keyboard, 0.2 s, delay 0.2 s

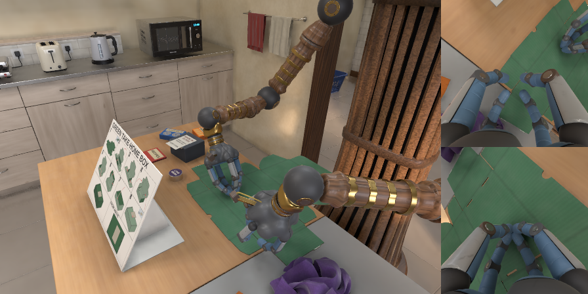R 34 670 837, 30 83 -48, -45 56 70, 1, tips 0 -16 179, 12 -6 178, 0 5 175, -12 -6 178. L 94 613 582, -25 88 40, -47 -47 74, 40, tips 0 30 179, 29 0 179, 0 -29 179, -29 0 179. Base. Camera 1487, -1 50 87, 100 1 0

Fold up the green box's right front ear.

R> thumb 0 -1 0 index 2 1 1 L> d1 f19
